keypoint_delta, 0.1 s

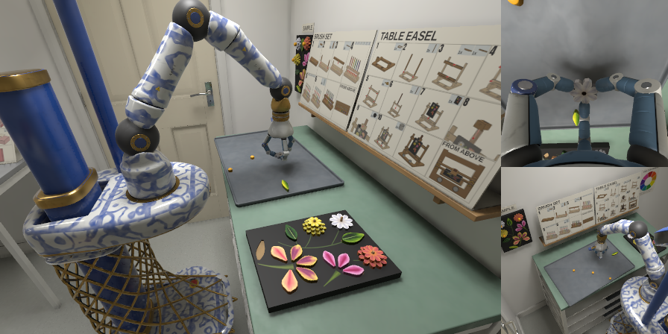R 91 414 810, 0 100 1, 94 0 -33, 36, tips 0 -26 132, 23 13 131, -23 13 131. Base. Camera 470, -3 49 87, 100 6 0

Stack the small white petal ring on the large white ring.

R523500443513501495484501503t500510494i485492491m515492491 B500500500
